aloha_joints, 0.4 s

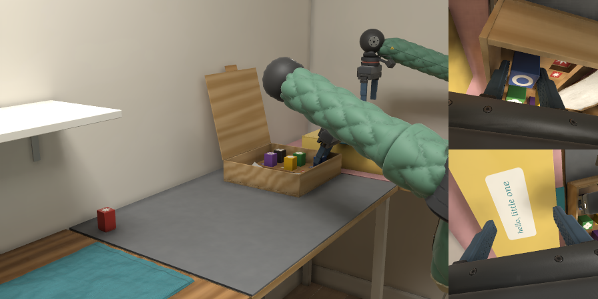R joints 126 80 -101 110 -77 110 -149, 605 -568 263, 0 0 -100, 0 100 0, 84. L joints 111 -11 -108 86 -94 72 -81, 698 -376 57, 42 0 -91, 0 100 0, 40. Torso joints 461. Base. Camera -120 1277 564, 59 -77 -25, -80 -60 -1
[1.932, -0.189, -1.891, 1.503, -1.634, 1.256, -1.420, 0.37, 2.193, 1.403, -1.771, 1.912, -1.340, 1.916, -2.602, 0.76, 0.461, 0.000, 0.000, 0.000]

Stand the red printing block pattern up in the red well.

[1.971, -0.169, -1.858, 1.515, -1.599, 1.282, -1.441, 0.37, 2.193, 1.402, -1.771, 1.912, -1.340, 1.916, -2.602, 0.76, 0.461, 0.000, 0.000, 0.000]
